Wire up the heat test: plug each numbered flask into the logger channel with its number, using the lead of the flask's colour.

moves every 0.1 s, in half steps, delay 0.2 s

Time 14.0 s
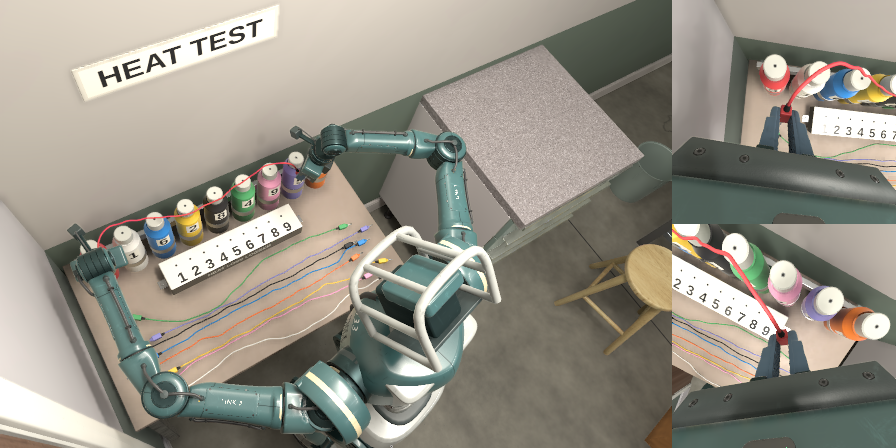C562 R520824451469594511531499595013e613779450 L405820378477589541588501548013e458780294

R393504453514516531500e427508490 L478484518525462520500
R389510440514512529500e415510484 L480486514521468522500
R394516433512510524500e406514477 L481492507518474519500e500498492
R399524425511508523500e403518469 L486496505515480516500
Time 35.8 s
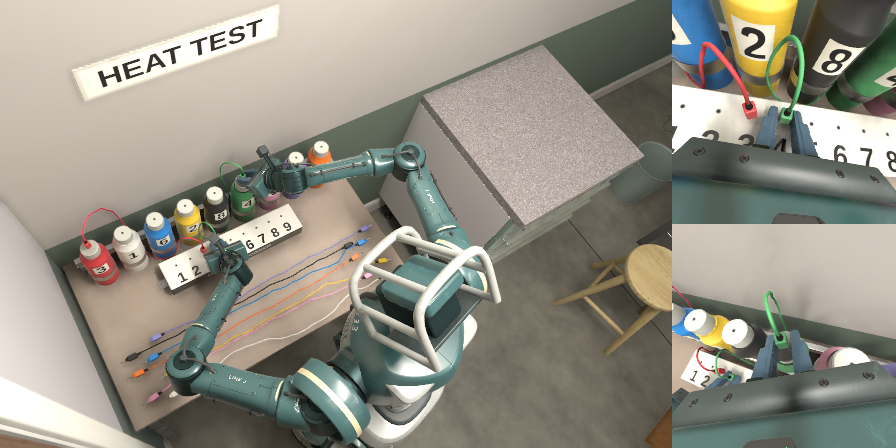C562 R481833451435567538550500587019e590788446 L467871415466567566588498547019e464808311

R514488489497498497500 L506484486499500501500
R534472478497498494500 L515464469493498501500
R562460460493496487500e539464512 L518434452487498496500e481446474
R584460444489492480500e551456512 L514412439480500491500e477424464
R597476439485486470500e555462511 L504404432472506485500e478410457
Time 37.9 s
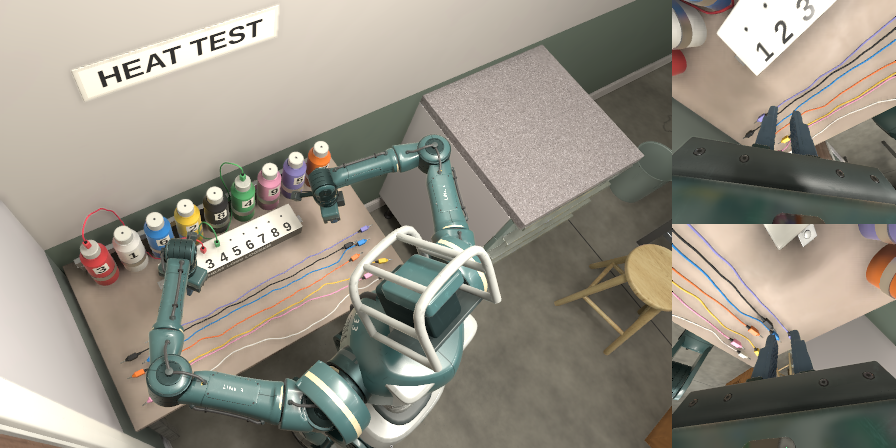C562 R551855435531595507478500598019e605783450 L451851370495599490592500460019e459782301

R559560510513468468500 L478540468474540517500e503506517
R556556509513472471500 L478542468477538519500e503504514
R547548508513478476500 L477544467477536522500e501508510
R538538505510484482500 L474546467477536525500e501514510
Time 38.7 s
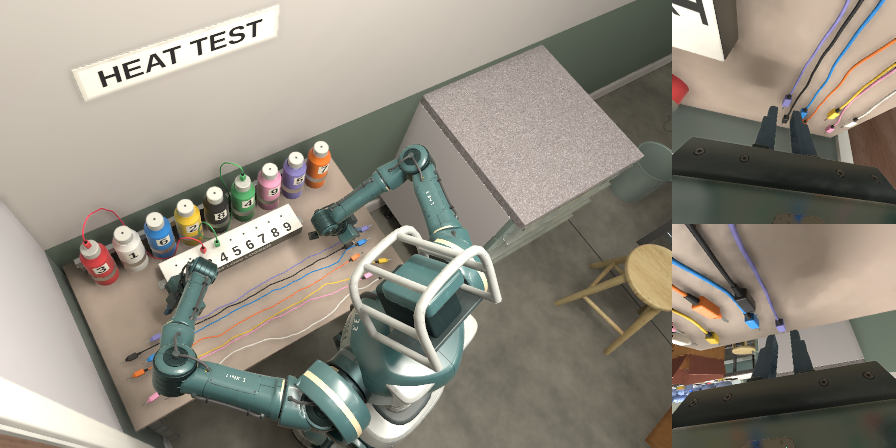C562 R571874439556575536446500584019e597792448 L441870356456584469557500418019e460786307

L488522484491506517500
L493510490496502510500
hold
L500500500
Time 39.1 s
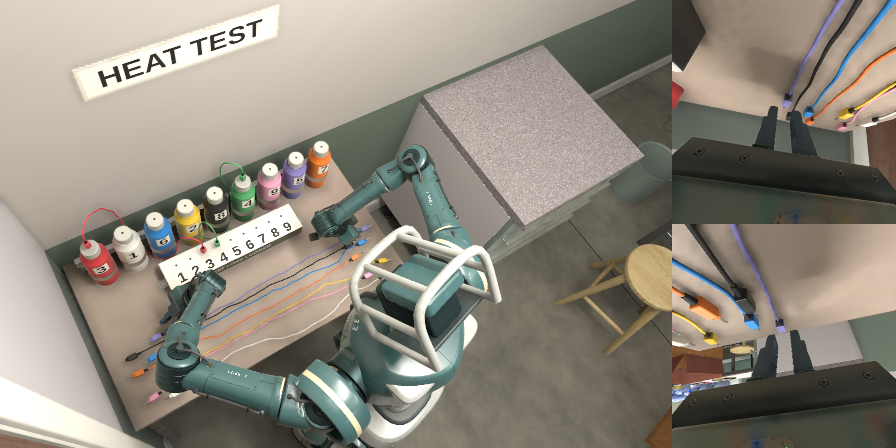C562 R572875439556574536446500584019e597793448 L438876352442575467550500414019e460790310

hold
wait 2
R517508506500502500500 L489508491
R532516513 L476518481
R538524516 L472524477499498499500e496526473
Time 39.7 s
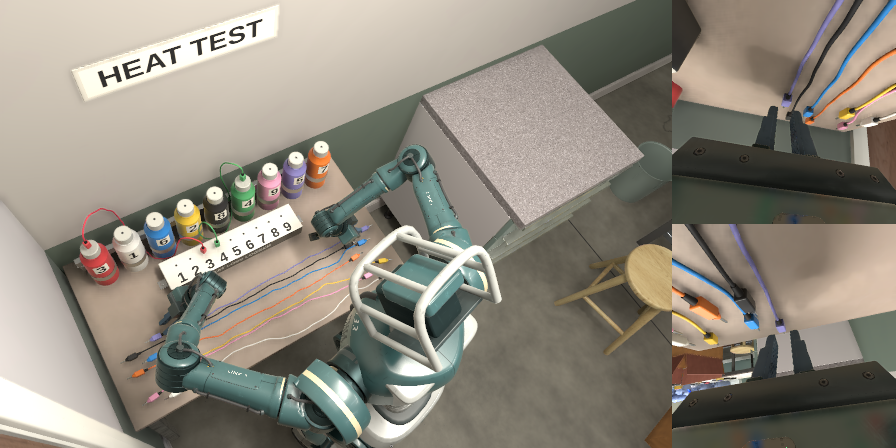C562 R572875439556575536446500584019e597793448 L437876351442574466550500414019e460790310

R532526516 L473526481e499530482
R520526509 L482528487e501520496
R508524503 L493524496
R501522501 L499522499
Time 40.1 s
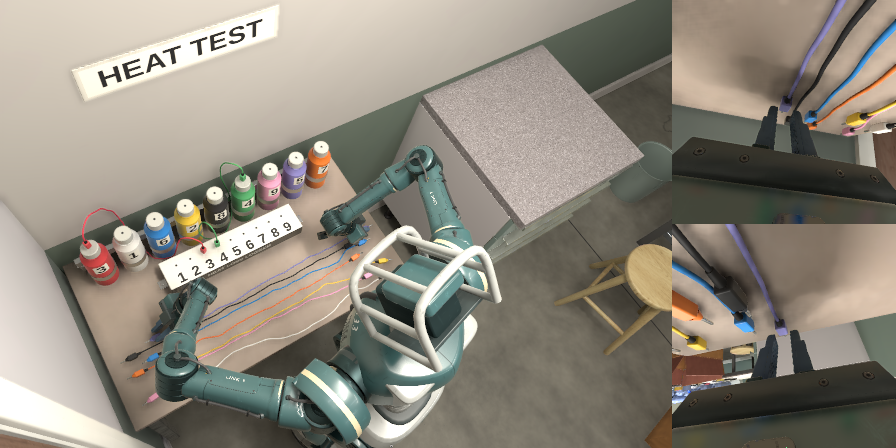C562 R579880442556574536447500585019e603794449 L432881347443574465551499414019e460795306

R499516501 L500516500
R500508500 L500510500
L500510500501500499500
hold
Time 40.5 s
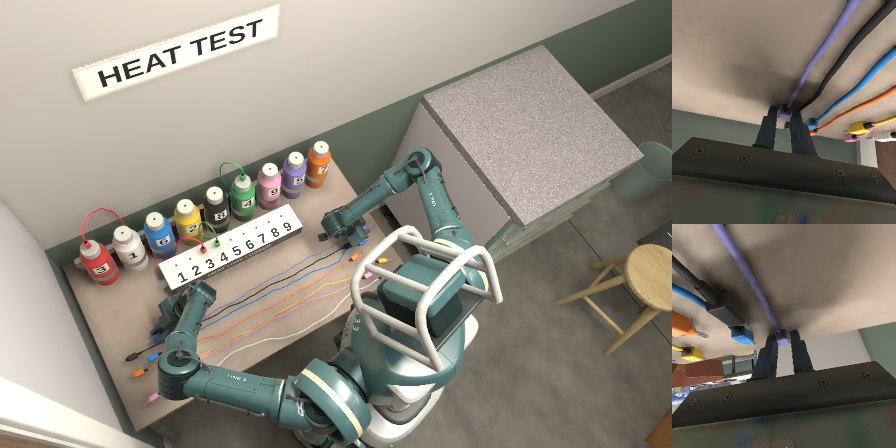C562 R580883442556574536447500585019e602796449 L431884347442574465551500414019e460797307

L500510500
R500506500500500500481 L500510500501500499481
hold
hold
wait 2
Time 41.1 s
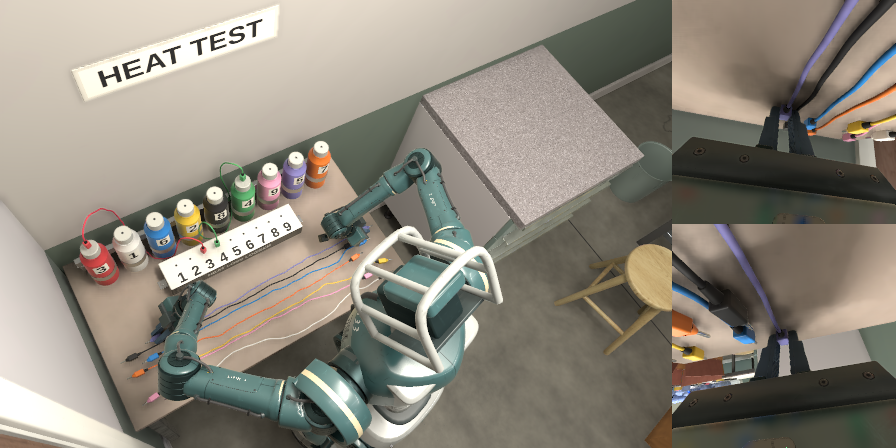C562 R580883442557574536447500585013e602796449 L432884346443574465552499414013e461797307

hold
R493484501497506506500 L501488507506496494500
R487460501493512513500 L503462511510490490500
R482426504488520520500 L505424520514478483500
R476406507487528527500 L508400526519468476500
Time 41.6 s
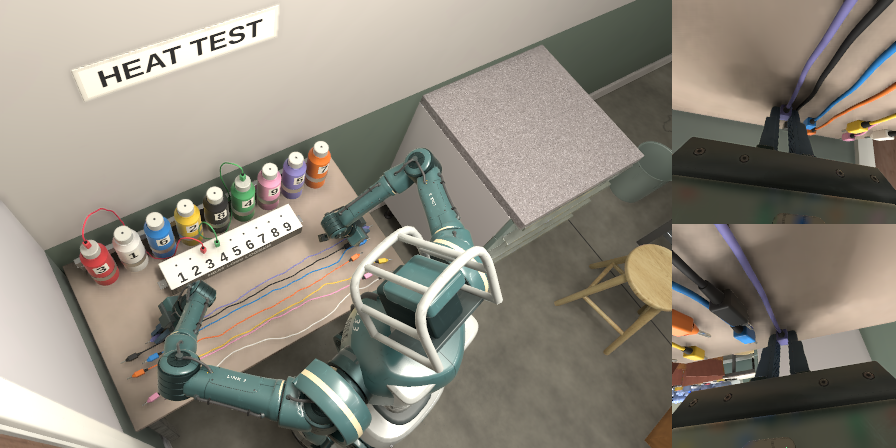C562 R579882442556575535448500585013e603796449 L432883347444575465553499415013e460796306

R470402512488534531500 L504398535522464474500
R469410519488536531500e559456498 L499408540523464475500e497462497
R467418523491534531500e552462497 L498418544524464476500e501468507
R467422526494534531500e547472494 L498422547526464481500e501472507
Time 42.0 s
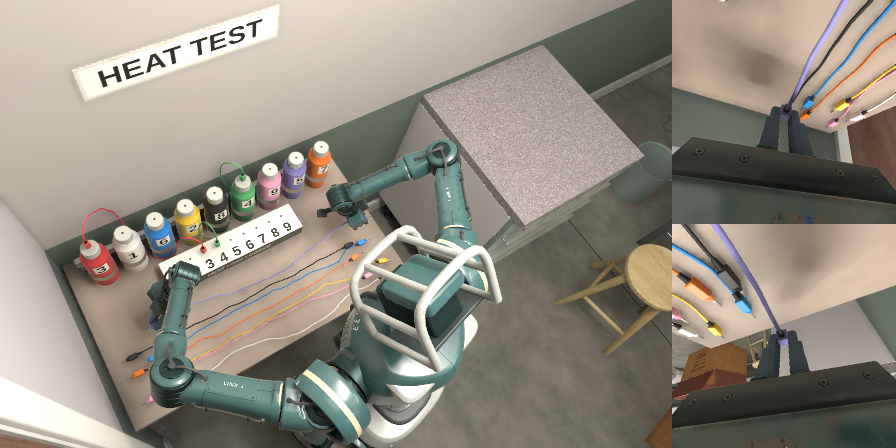C562 R574864444546587518465499594013e616786451 L433865353464587466569500428013e459788302

R466428528495536532500e541480494 L496428548527464482500
R464432529497536534500e540482492 L495434549529464484500
R463434530499534534500 L492438552530462485500
R461438532502534534500 L493442554530464488500
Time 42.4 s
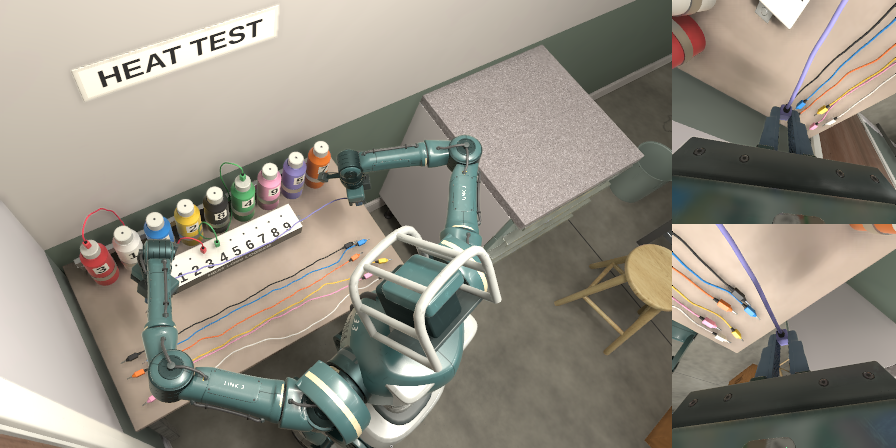C562 R567847449527596503491500600013e626779449 L432848362486596477586500449013e459782304

R458440532505534534500 L493444556533464491500
R458444532506534535500 L495448561534466492500
R457446530509532536500 L496454562535466494500
R454450530511532534500 L500460564537466495500
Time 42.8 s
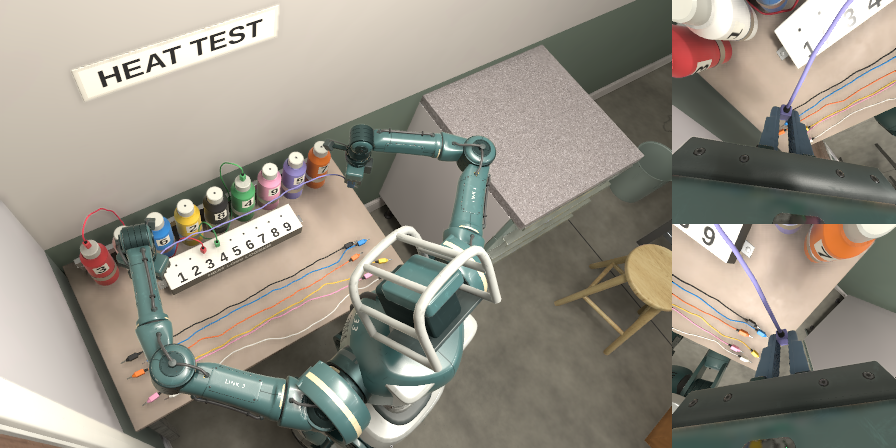C562 R559834455502600500516500599013e633777448 L430835374499600497597500474013e460779306

R451454530514532534500 L505466565538466499500
R450458529515530536500 L510472568540468501500e496496487
R449462525519528537500 L521480574540470504500e497500483
R449468522521526536500 L535486577541472505500
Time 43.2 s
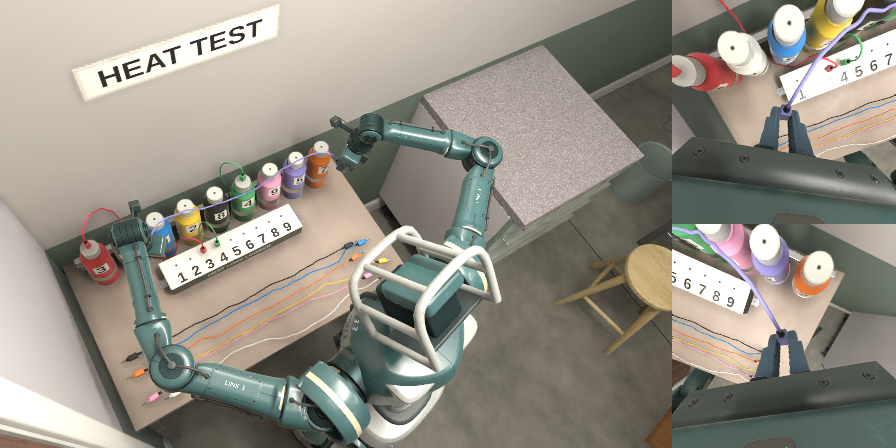C562 R549823462478597510540500592013e636776447 L430826388500597524600500499013e460779306

R452474516522524534500 L558498577541474508500
R455482511522522532500 L578510575539476509500
R462490504521518527500e493496501 L596522565535480508500
R468498498518512522500e491498503 L604532550530484508500
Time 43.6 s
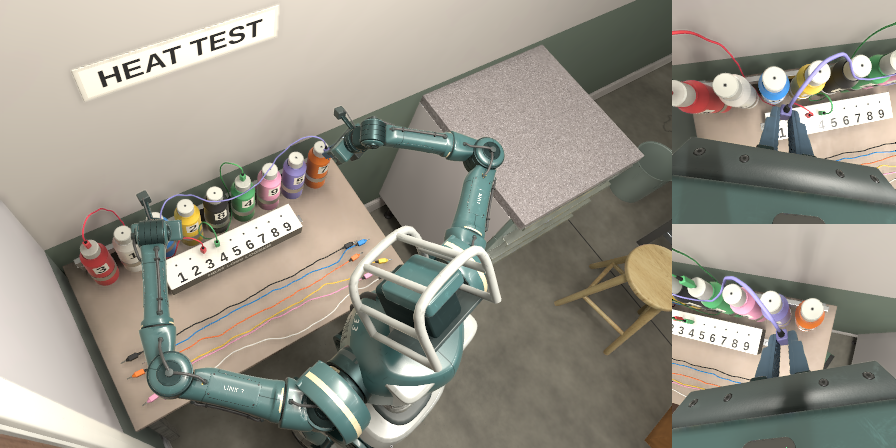C562 R538816467458585530557500582013e637776447 L438823404489586550598500520013e459780303

R475506494514508517500 L608544529524490507500
R482516493510506513500 L607554513518492505500
R485522493508504509500 L596570496513494504500
R486526494506502506500 L582582484508496503500
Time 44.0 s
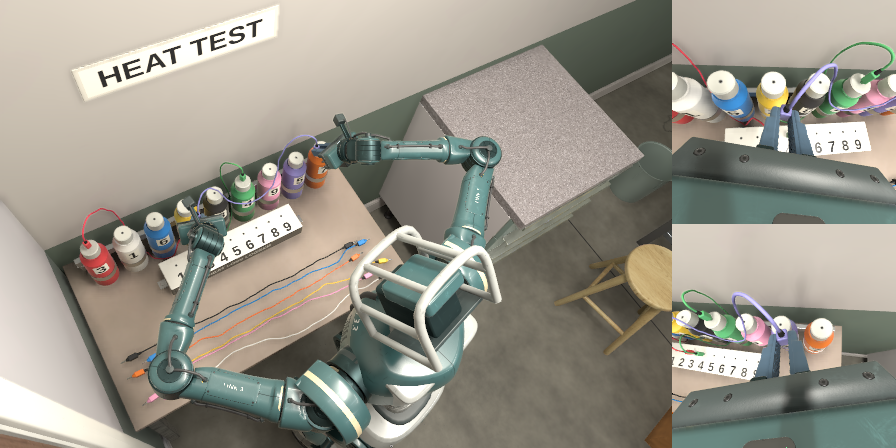C562 R531815467448572545565500576013e635777447 L460829414478572565595500532013e459784304

R487532498 L563600484
R484532507501500501500 L540608492503500500500e513566510
R473530521 L513596513e514552517
R465526533 L491572534e516538531
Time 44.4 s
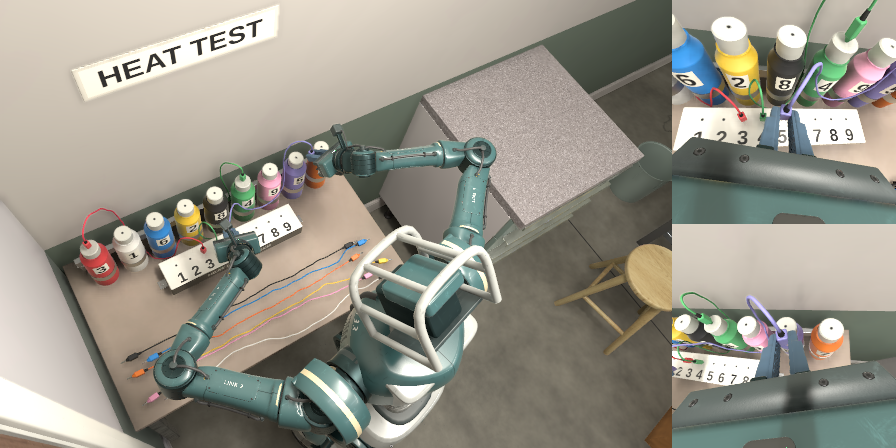C562 R528820465445568549567500574013e633779448 L478846412475568569594500534013e460797307

R465516536 L478542543e515520536
R471508531 L478520538e511506528
R484502515 L488504520
R494502506 L497500506
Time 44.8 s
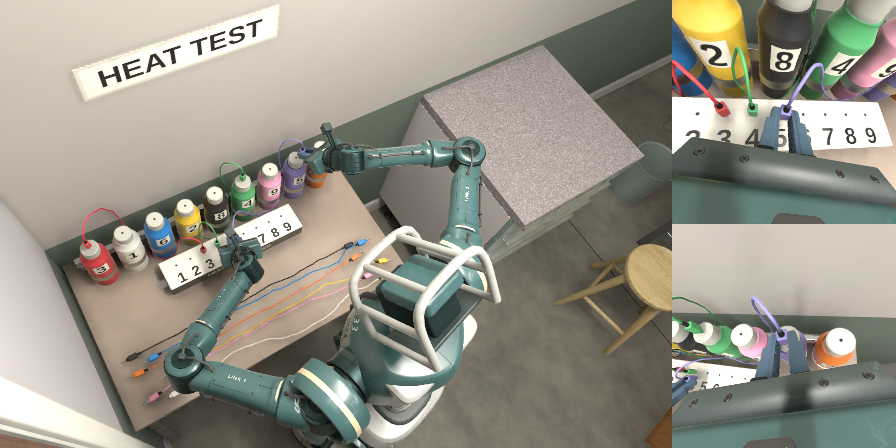C562 R521826471445567549567500575013e627781450 L478863418475567570594499534013e464806312

R501500501
hold
hold
hold
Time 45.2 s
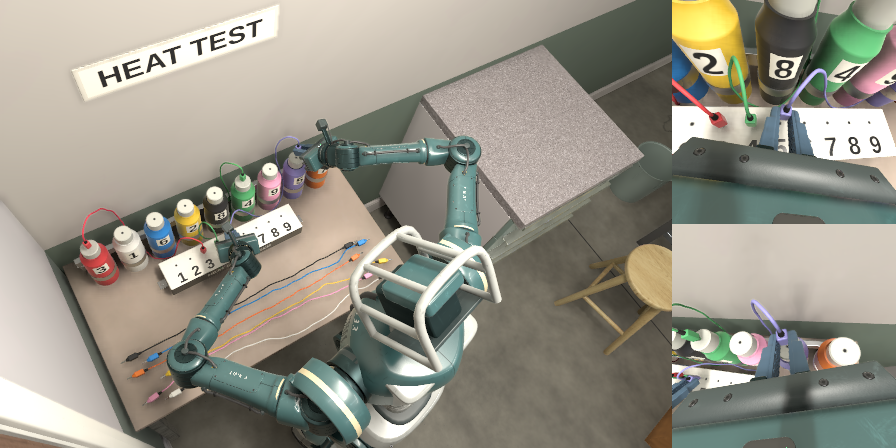C562 R519826473445567549567500575013e624781450 L477863420475567570594499534013e464805314

R499508499501500501500 L500506497501500499500
R497516500 L502510493503500497500
R497518500 L502512493
R500516500 L501510499
R500516500 L501510501
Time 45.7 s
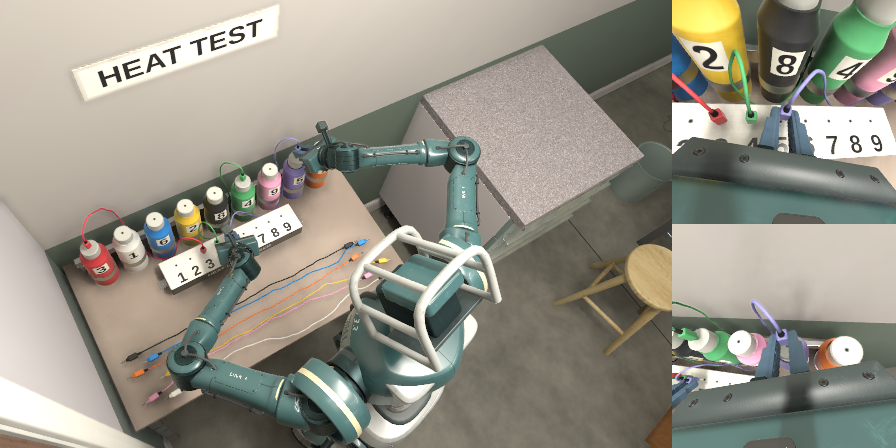C562 R519828473444567550567500575013e624782450 L477865419476567570594498534013e464807313

R500516500 L501510501
R501512499 L500514500
L500516500
L500514500
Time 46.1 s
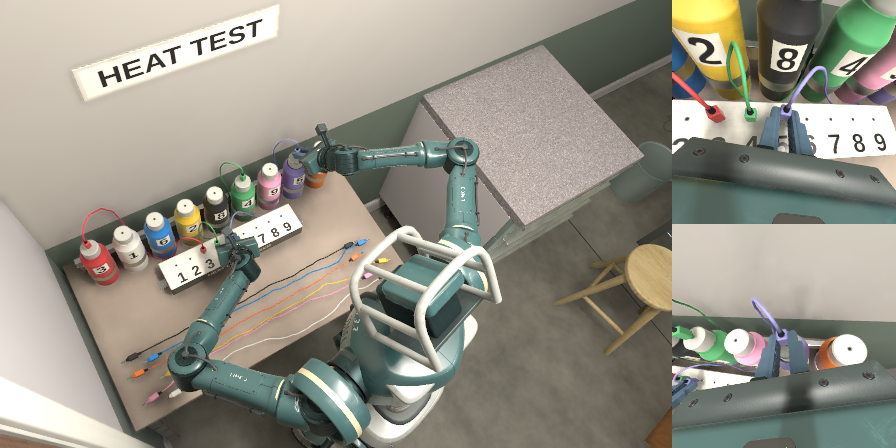C562 R519830473444566550567500575013e624783450 L477867419476566571594498534013e465808313

R500512500
hold
hold
R500530500496500496500 L500530500494500497500
R499548501493500493500 L499546501492500497500
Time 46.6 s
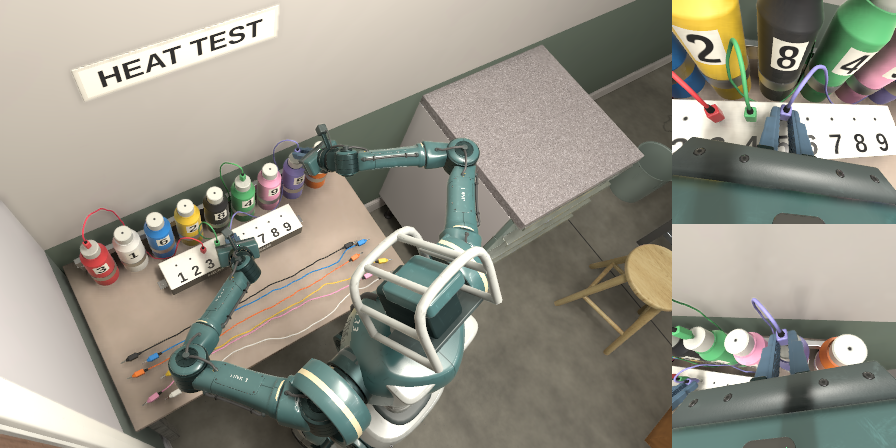C562 R519830473444565551567500575013e624783450 L477867419475566571594498534013e465809313

R499562501492500491500e482506501 L499558501492500497500
R499570501490500490500e483510503 L499566501490500496500
R499572501 L499570501
R499572501486500488500 L499568501
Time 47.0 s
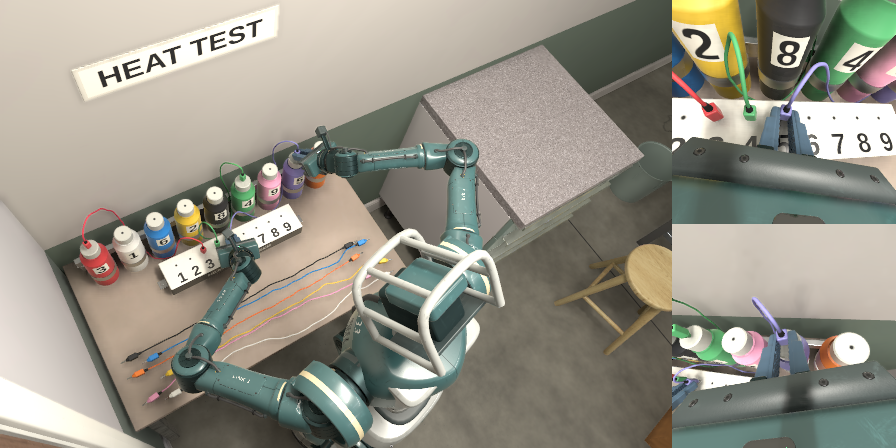C562 R519832473444565551567499574013e623784450 L477869419475565571594499534013e466810314

R493506510499500499500 L494508508499500499500
hold
hold
hold
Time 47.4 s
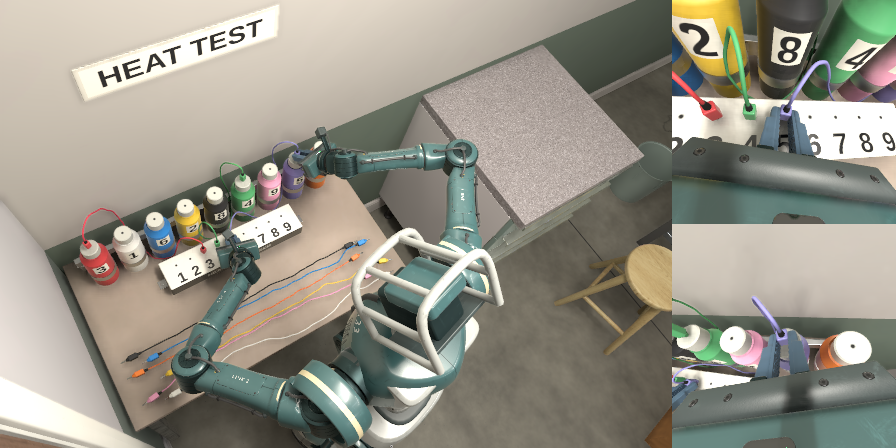C562 R519833473444566551567499574013e623784450 L477870419475566571594498534013e466811313

hold
R494504511 L496504507
R496502510499500501500 L496502507500500497500
hold
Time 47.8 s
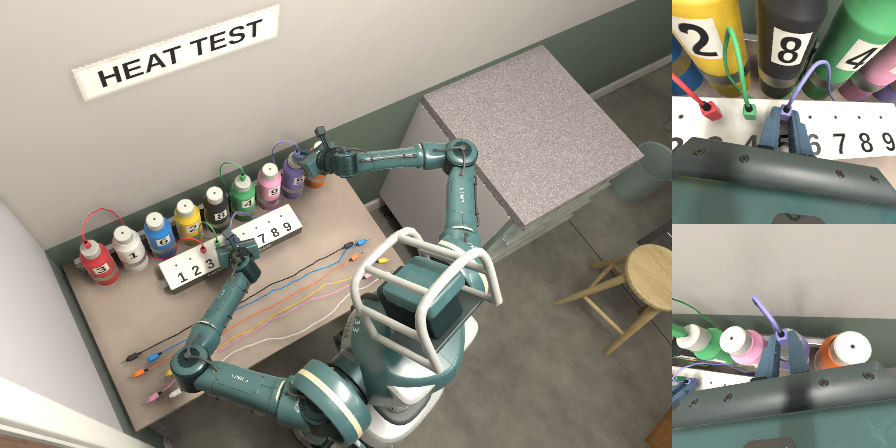C562 R519833473445566550567499574013e623784450 L477870419475566571594498534013e466811313

hold
hold
R496502510503500500510 L496502507501500501510
R496502510503500500506 L496502507501500501506
hold
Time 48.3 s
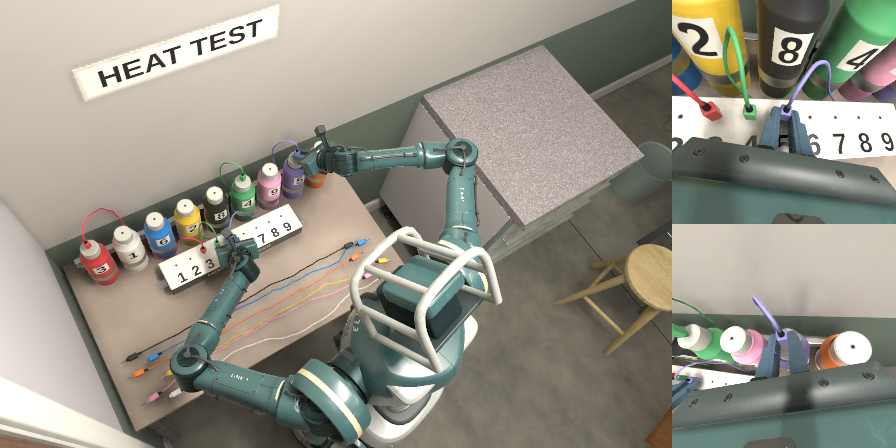C562 R519833473444567549567501575013e623784450 L477870419476567570594497534013e466810314

hold
hold
hold
hold
